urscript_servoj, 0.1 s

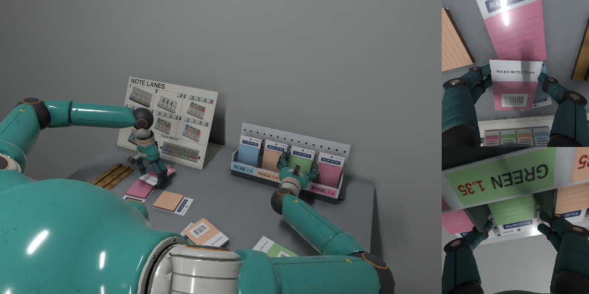R joints 55 57 -58 97 -26 -48 19, 687 -255 107, 100 2 -8, 0 99 15, 77, tips 0 -47 146, 12 48 147, -12 47 147. L joints 85 63 -77 98 88 -79 -47, 490 222 25, 0 0 -100, 19 98 0, 73, tips 0 47 145, 12 -43 147, -12 -43 147. Torso joints 465. Base. Camera -161 -363 690, 76 36 -54, 43 -90 -1
servoj([0.9677, 0.9972, -1.0043, 1.6881, -0.4617, -0.8341, 0.3303]) # right
rq_move(99) # right
set_thumb([0.000, -0.047, 0.146]) # right
set_index([0.012, 0.048, 0.147]) # right
set_middle([-0.012, 0.047, 0.147]) # right
servoj([1.4910, 1.0961, -1.3402, 1.7182, 1.5410, -1.3741, -0.8122]) # left
rq_move(107) # left
set_thumb([0.000, 0.047, 0.145]) # left
set_index([0.012, -0.043, 0.147]) # left
set_middle([-0.012, -0.043, 0.147]) # left
set_torso([0.465])
set_base([0.000, 0.000, 0.0000])

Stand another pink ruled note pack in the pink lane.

servoj([0.9588, 1.0098, -0.9984, 1.7115, -0.4637, -0.8386, 0.3330]) # right
rq_move(98) # right
set_thumb([0.000, -0.048, 0.146]) # right
set_index([0.012, 0.047, 0.147]) # right
servoj([1.4955, 1.1062, -1.3336, 1.7351, 1.5383, -1.3711, -0.8074]) # left
rq_move(137) # left
set_thumb([0.000, 0.034, 0.144]) # left
set_index([0.012, -0.035, 0.146]) # left
set_middle([-0.012, -0.035, 0.146]) # left
set_base([0.000, 0.000, 0.0001])
